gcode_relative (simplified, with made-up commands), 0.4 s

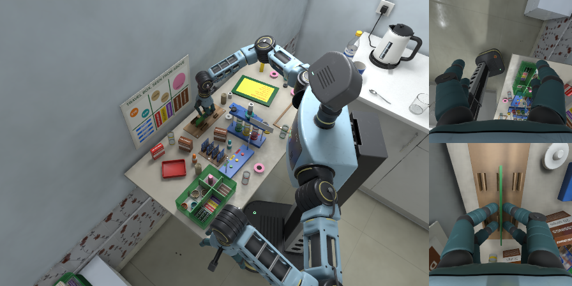R 497 -331 62, 0 0 -100, -86 51 0, 6, tips 19 -11 131, 19 11 131, -19 12 131, -19 -12 131. L 322 399 319, 0 -1 -100, 94 -34 0, 112, tips 19 66 131, 19 -66 131, -19 -66 131, -19 66 131. Base. Camera 335 632 1190, 6 -57 -82, -99 -13 1

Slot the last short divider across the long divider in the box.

T1 G91 G1 X0.0 Y0.0 Z0.0 A0.0 B0.0 C0.0 S0.0
T1 M100 (thumb) 0.0 5.8 0.1
T1 M100 (index) 0.0 -3.4 0.0
T1 M100 (middle) 0.0 -4.4 0.1
T1 M100 (ring) 0.0 4.4 0.0
